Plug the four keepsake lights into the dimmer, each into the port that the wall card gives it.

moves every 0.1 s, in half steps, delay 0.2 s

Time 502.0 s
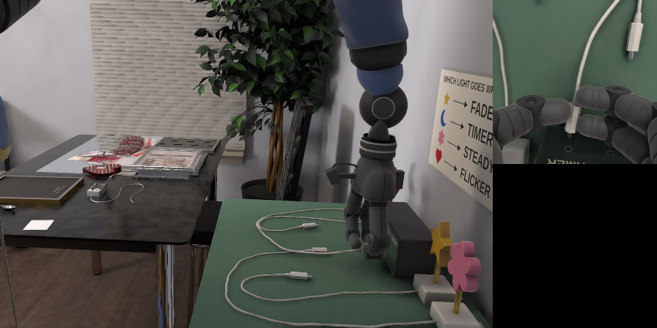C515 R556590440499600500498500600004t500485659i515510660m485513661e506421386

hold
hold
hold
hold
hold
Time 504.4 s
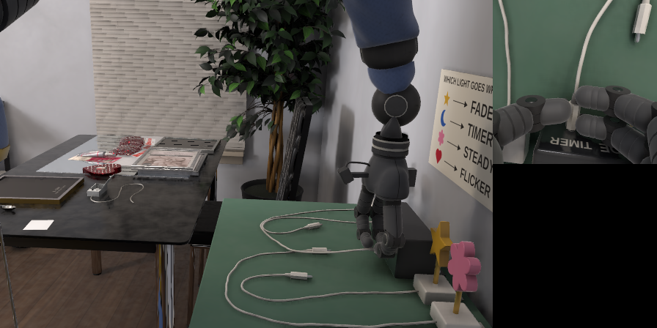C515 R561589439500600500494500600003t500485659i515510660m485512661e507421387

Rt500514491i500489494m500488493
R502496502t500510493i500493495m500492495
Rt500501497i500503498m500501498
R500496502t500492499i500511499m500509499
Rt500490500i500513500m500511499
Rt500490501i500511501m500512500
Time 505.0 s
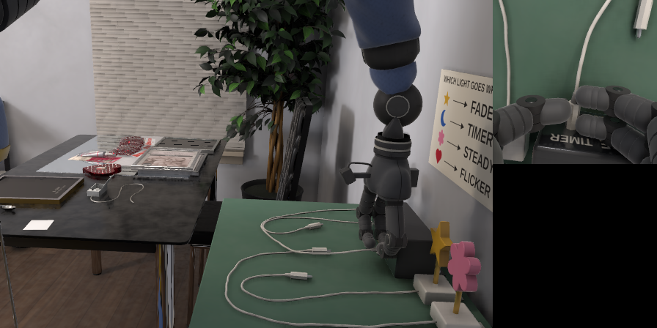C515 R561590439500600500494500600003t500485659i515510660m485512660e507422387

Rt500496501i500505501m500509501
Rt500499500m500507501
R498494500
R494482498m500502501
R488470499e491494490
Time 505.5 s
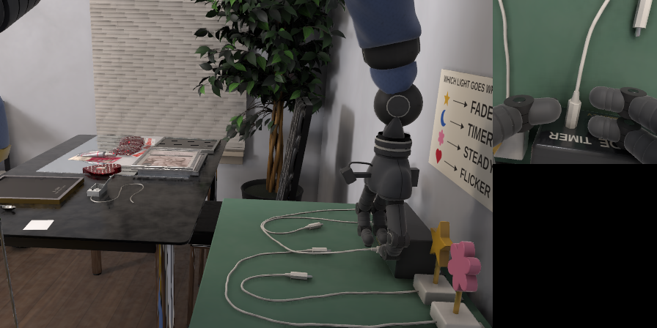C515 R562589440500600500494500600026t500476659i515523660m485525660e507421387

R470462494m500497500
R449462489500502502500m500496500
R425474482500506502500
R409490479500510500500
R405502479500514500500
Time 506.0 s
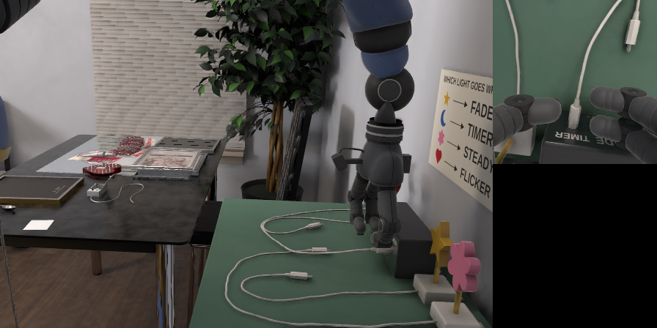C515 R556582438500600500494500600026t500476659i515523660m485525660e501416383

R405512477500514502500
R411526477500512502500
R421538482500512502500
R437540487500510502500
R455536490500506502500
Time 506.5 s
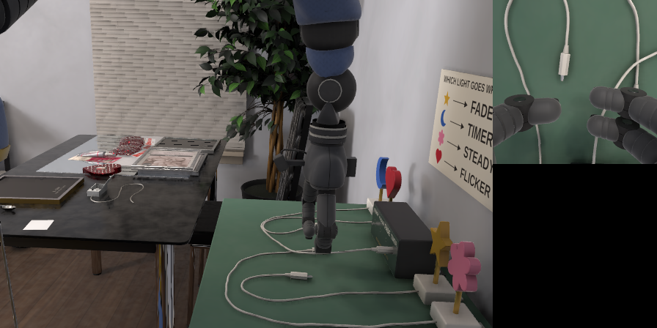C515 R530585432501600500506500600025t500476659i515523660m485523660e493411376

R472526493
R482514497500502500500
hold
R496498500
hold
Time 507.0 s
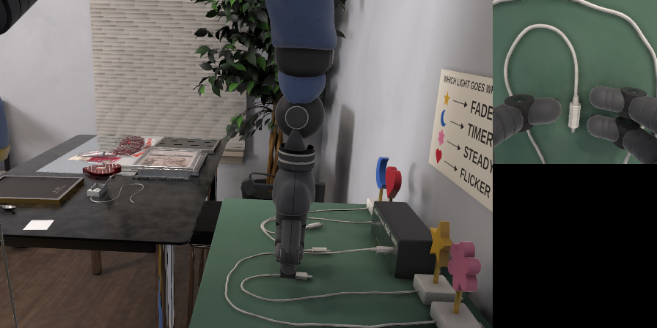C515 R520594429500600500512500599025t500476659i515523660m485523660e496415375

R498498500
hold
R498502500t500502499i500498499m500497499
R500506502498500500500t500502500i500498500m500498500
R502508502t500504498i500497498m500496498
R504508500t500507496i500494497m500493497
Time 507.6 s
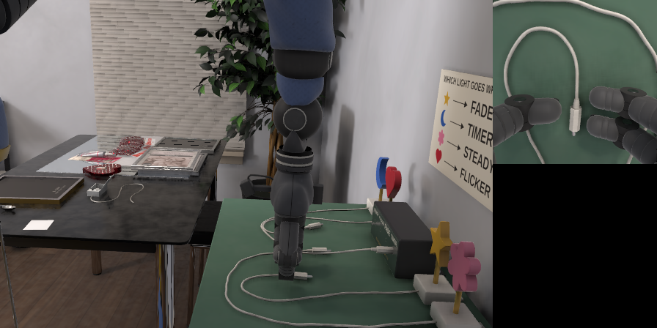C515 R519595429500600500512500599023t500476658i515522660m485522660e496415375

R504508500t500500501i500500501m500500501
R504506500t500498502m500502501
R504506500i500503502
R504506500
R502508500
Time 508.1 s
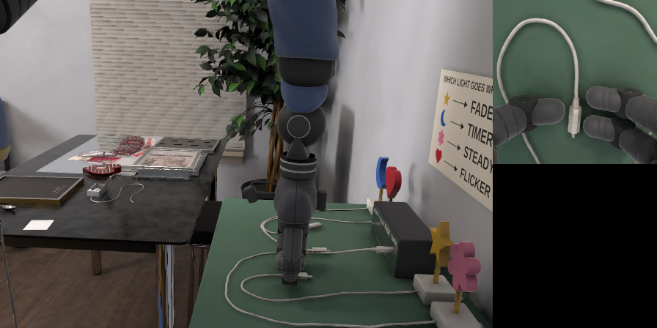C515 R521597429499600499512501599019t500479658i515520660m485520660e498418376

R500506500
hold
Rt500505500i500497500m500497500
Rt500506500i500495500m500496500
R500500502m500496500
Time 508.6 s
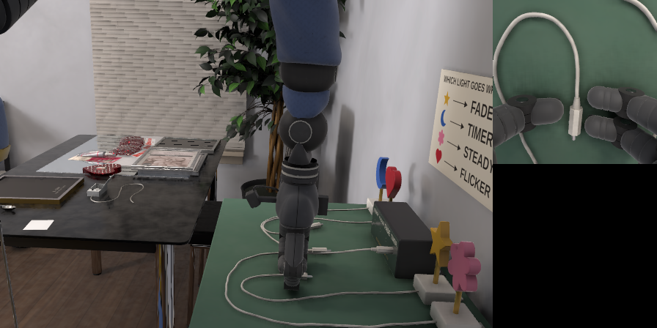C515 R522599429499600499512501599020t500478659i515521660m485521660e500419377

Rt500504500i500495500m500496500
Ri500495500m500496500
Rt500502500i500495500m500496500
Rt500498500i500495500m500501500
Rt500499500i500500501m500500501
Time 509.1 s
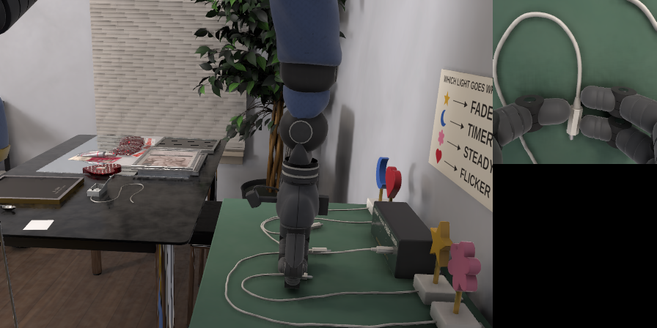C515 R522599429500600499512501599008t500485658i515514660m485515660e500419377

Rt500504497i500497498m500496498
Rt500510495i500493496m500492497
Rt500514492i500490494m500489494
Rm500489495
Rt500512493i500490495
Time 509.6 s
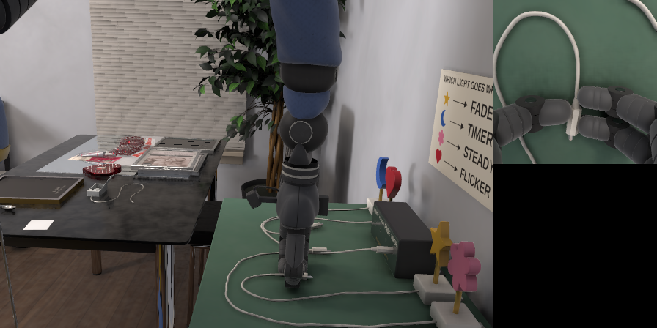C515 R522599430500600500512501599004t500486657i515511659m485514659e500419377

Rt500511494m500490496
Rt500509496i500492497m500492497
Ri500492496
Rt500510494i500491495m500490495
Rt500512493i500489494m500489495
hold
Rt500513493m500489494
R498496500
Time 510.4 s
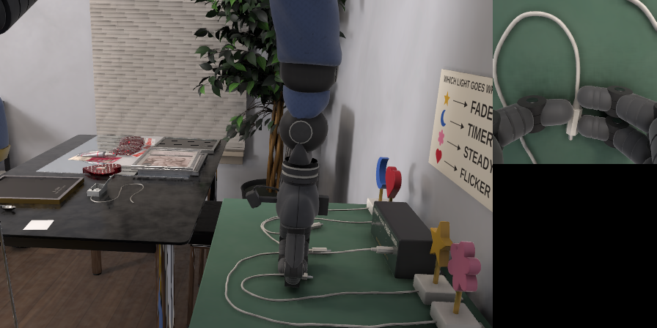C515 R522599430500600500512501599003t500487657i515511659m485513659e500419377

R498486500
R498472500t500510494i500491495m500490495
R498454500t500509495i500492496m500492496e479480489
R506442508494500500500
R525438525486496501500
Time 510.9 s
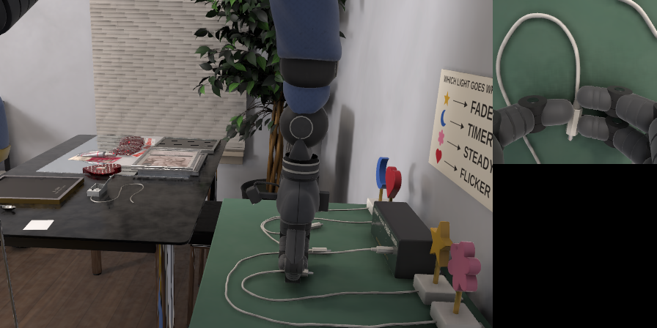C515 R522596430500600500512500599003t500487658i515511659m485513660e498417376

R544448542478492503500t500510494i500491495m500490495
R561472557474490503500t500512493i500490495m500489495
R571492564474490503500t500513492i500488494m500488494
R571502564474492503500
R569508558476492501500
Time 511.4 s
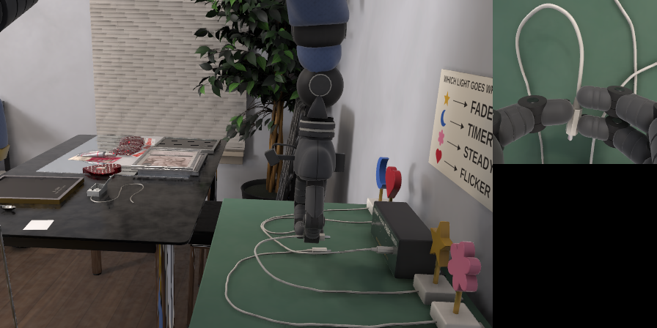C515 R531583437499599486507514599003t500487658i515511660m485513660e502414386

R567520549476490501500
R558528531480492501500
R545530512488496499500
R532522500494498498500
R518510497i500489494
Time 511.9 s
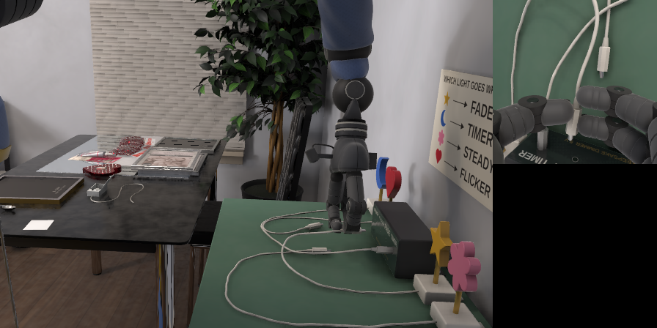C515 R550587451497594465498535594002t500487658i515511660m485513660e520433406

R508502498t500511494i500490495m500489495
R502498498t500509495i500492496m500491496
hold
hold
hold
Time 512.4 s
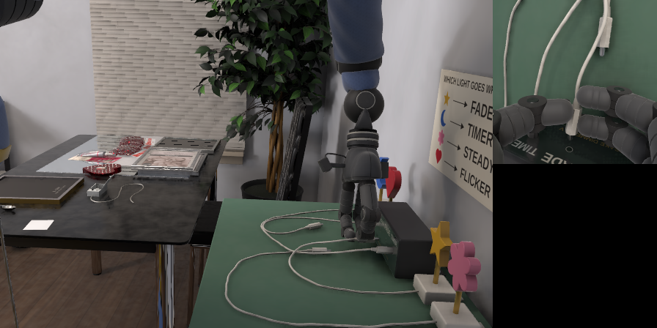C515 R556590451498593463498537593003t500487658i515511660m485513660e522438409

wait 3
R498496496
hold
hold
R498498500
R502496500502498504500
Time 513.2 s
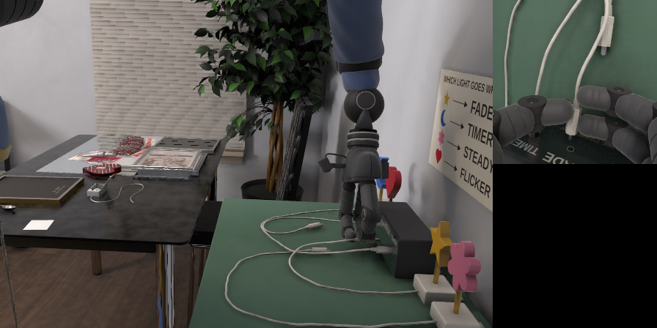C515 R556590450498593463498537593003t500487658i515511660m485513660e522438409

R506494500502494508500
R510494499500496506500
R510496499
R508496498
R508496498
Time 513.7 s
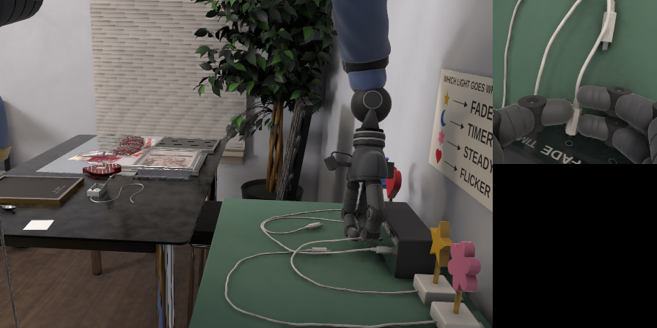C515 R558590451495593463494537593003t500487658i515511660m485513660e523438409

R510494497
R510494497t500510494i500491495m500490495
R512496499t500512493i500490494m500489494
R514496499t500513492i500489494m500488493
R516496499t500514492i500488494m500487493
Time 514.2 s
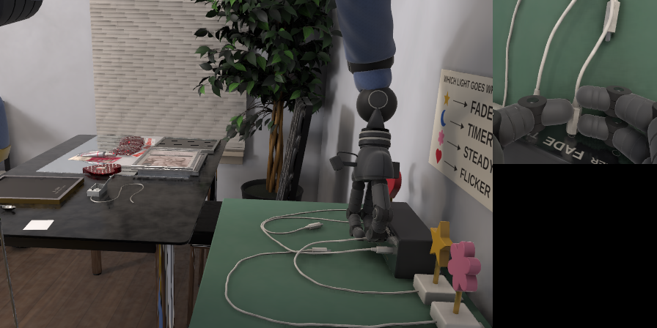C515 R560590450495593463494537593003t500487658i515510660m485513661e523439410

Rt500514491
hold
hold
R504496498t500513492i500490494m500489494
R502496498t500504496i500498497m500496496
Rt500494499i500508499m500506499
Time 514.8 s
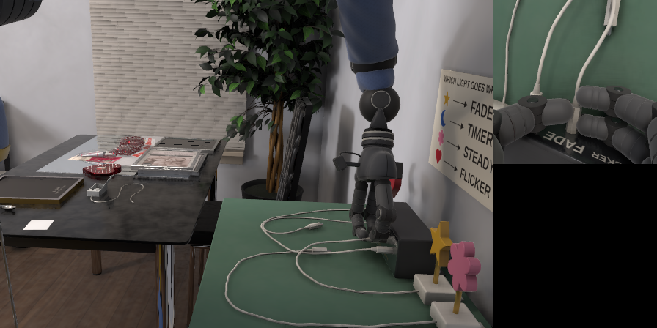C515 R561590450495593463494537593002t500487659i515510660m485513661e523440410

R500496500t500489500i500512500m500509499
Rt500488501i500512501m500510500
Rt500492501m500508501
Rt500498501i500503501
Rm500501500
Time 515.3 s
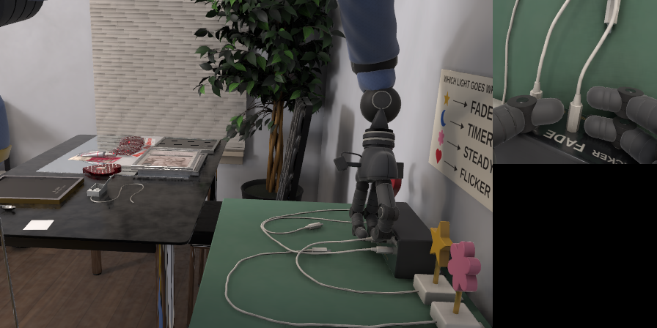C515 R562590450495593463494537593023t500477658i515522660m485522660e523439410

Rt500501500i500499500m500499500
hold
R496490500
R494478506m500499500
R487468517502498500500e497478518
R474462531e497472522
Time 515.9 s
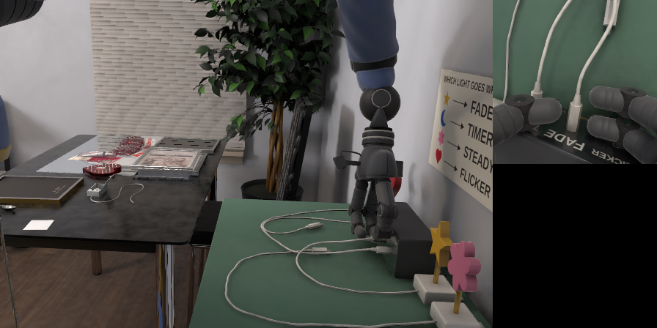C515 R561589451495593463494537593024t500476659i515523660m485523660e523439410

R462468542506492502500
R456482544514484503500
R452492545520480503500
R452496547522478503500
R452502547522478503500
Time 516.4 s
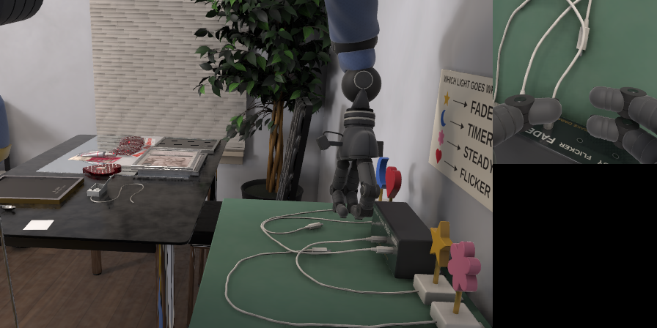C515 R553582461498595470485530594024t500476659i515522660m485523660e521431410

R452510545522480503500
R454518544522478503500
R458528540522478503500
R462534534522480501500
R467536528518482501500
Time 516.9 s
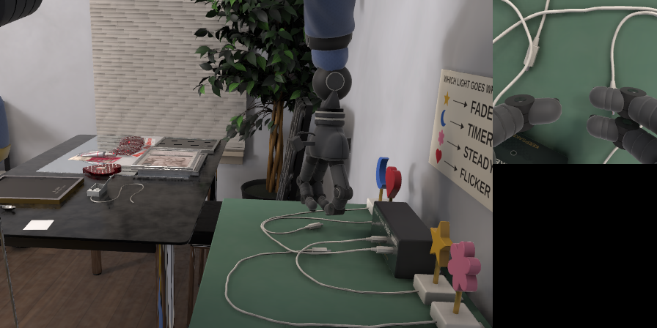C515 R541586475500599489464511593024t500476659i515522660m485523660e518429405

R475530521514488501500
R483520513
R490508507
hold
hold
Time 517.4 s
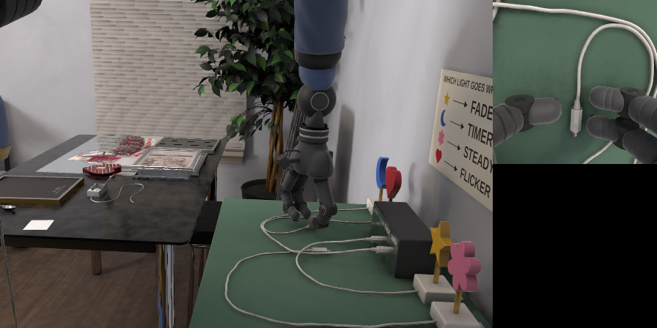C515 R534594482500600500454500589024t500476659i515522660m485523660e519433403

hold
R500498500500498500500t500501500i500499500m500499500
R502502502t500504498i500496498m500497499
R504506502t500502499i500498499m500499499
R504506502t500505498i500496499m500496499
R504506502t500499501i500501501m500500501
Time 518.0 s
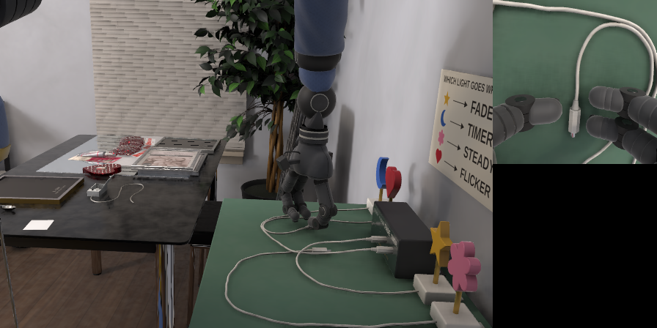C515 R535595482500600500453500588022t500477658i515521660m485522660e519434403

R504504502
R504504502
R502506502
R500508502
R500506502
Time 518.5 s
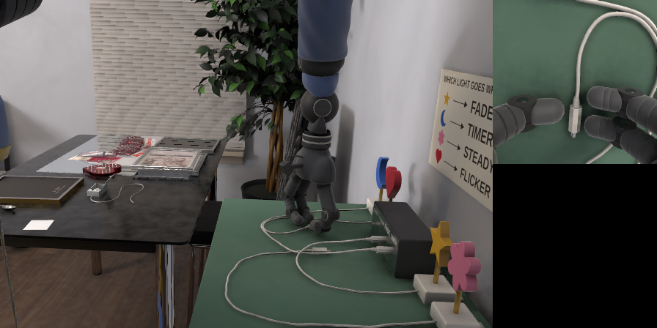C515 R537597483500600500453500588020t500478658i515520660m485520660e520437404

hold
R498498498
Rt500505500i500495500m500495500
hold
R498500498i500495500
Rt500503500i500495500m500495500
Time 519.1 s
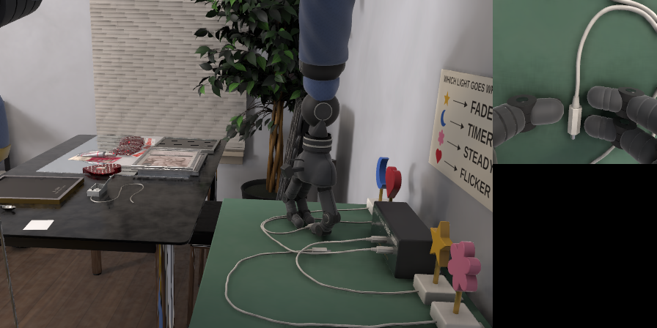C515 R537599483500600500453500588019t500479658i515520660m485520660e521438404

Ri500495500m500495500
Rt500503500i500495500
Rt500498500i500495500m500501500
Ri500495500
Rt500501500i500499500m500499500
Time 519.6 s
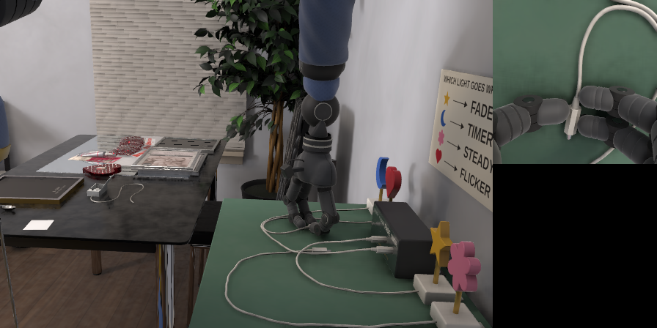C515 R537599483500600500453500588007t500483658i515513660m485513660e521438404

Rt500507497i500497497m500494498
Rt500512494i500493495m500490495
Rt500514492i500490494m500488494
hold
hold
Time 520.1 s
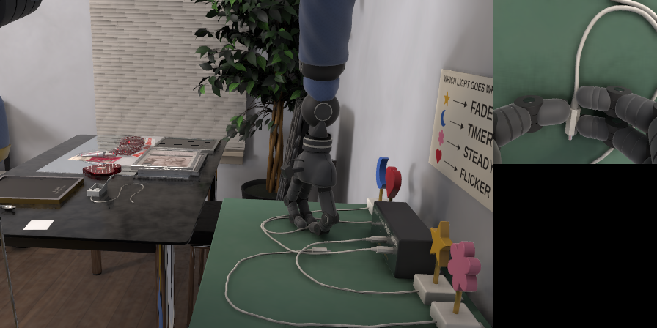C515 R537599483500600500453499588004t500485657i515510659m485513659e521438405

hold
Rt500512494
Rm500488495
hold
hold
hold
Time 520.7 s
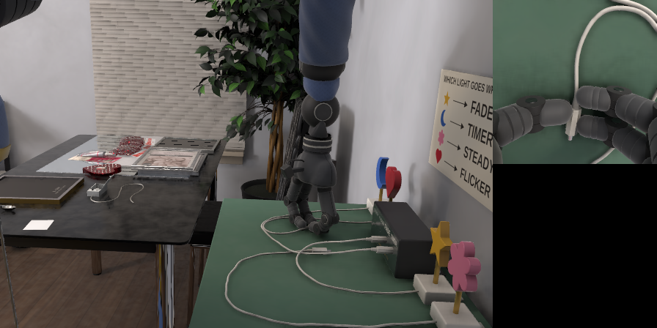C515 R537599483500600500453499588003t500486657i515510659m485512659e521438404

hold
R498498500
R498488500
R498478498498500500500t500513493i500489494m500488494
R500460494496504498500
R503450488492510498500
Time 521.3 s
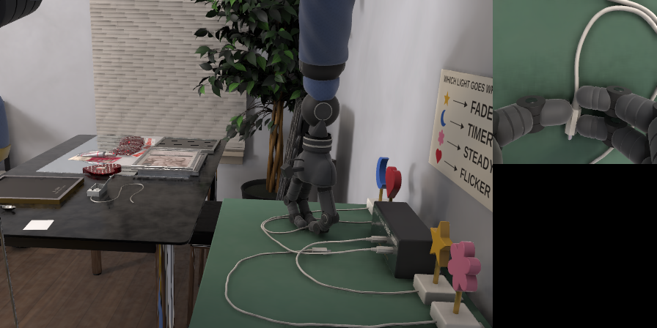C515 R537598483500600500453500588003t500486657i515510659m485512660e521438404

R511452475486516497500
R516464467482522495500
R520480459478524497500
R524492455478524497500
R526498453478524495500
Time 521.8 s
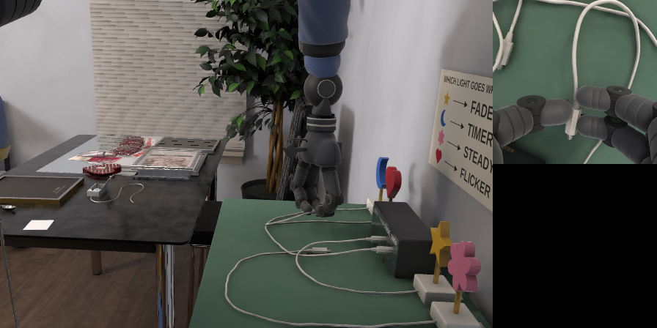C515 R540588478502600491464509593003t500486657i515510660m485512660e519432404

R526500453478524495500
R532502458478524495500
R536506464480524495500e520530539
R537512478484518497500e518520547
R538512490488510499500e516516547
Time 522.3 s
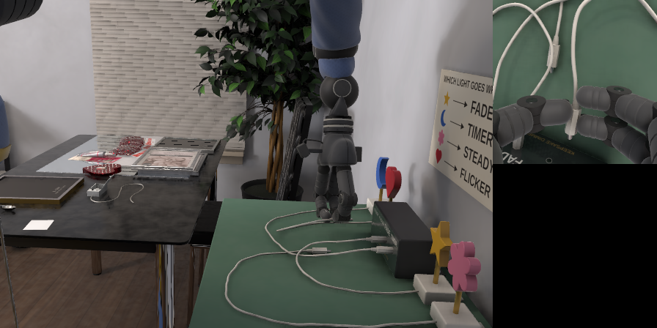C515 R548587466500596471487529595003t500486657i515510660m485512660e522437410

R526506497494504498500e512512535
R512500497e505502522
R504496498e503500512
hold
Rt500511494i500489495m500488494
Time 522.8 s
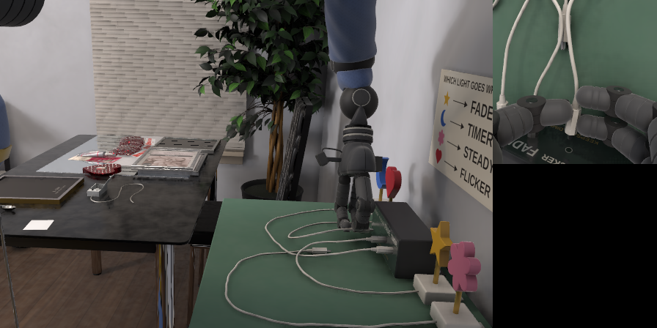C515 R556590462498593462497538593003t500486657i515510660m485512660e525438420

Rt500509495i500492496m500491495
hold
Rt500509495m500490495
R500496500i500491495
R504494500502498502500
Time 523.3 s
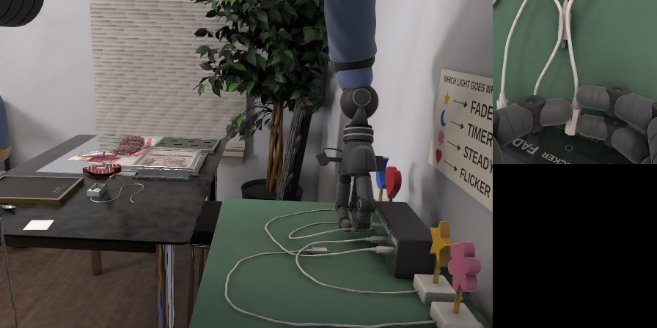C515 R557590462499593463497537593003t500486658i515510660m485512660e525437420

R508496498502496502500
R508496498
R508496500
R510496499
R510496497
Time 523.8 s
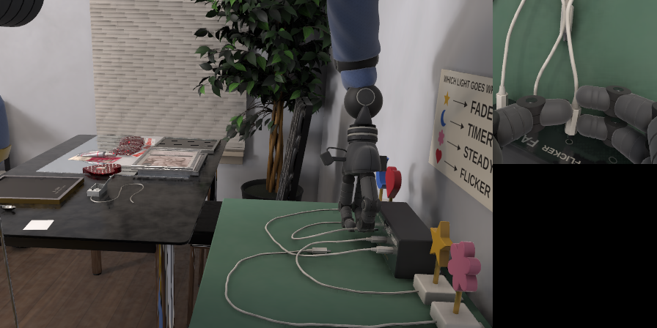C515 R559590462498593463495537593003t500486658i515510660m485512661e525437420

R510494497t500510494
R510494497t500512493i500489494m500488494
R514496499t500514492i500488494m500487493
R516496499
R514496499
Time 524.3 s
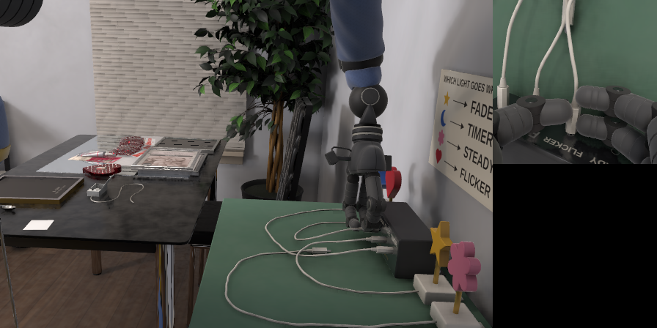C515 R561590462498593463494537593003t500486658i515510660m485512661e525437420

Rm500487493
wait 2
R504496498m500488493
R502496498t500507495i500496496m500495496
Rt500496499i500507499m500505499
R500496498t500491501i500513500m500511500
Rt500489501i500513500m500511500
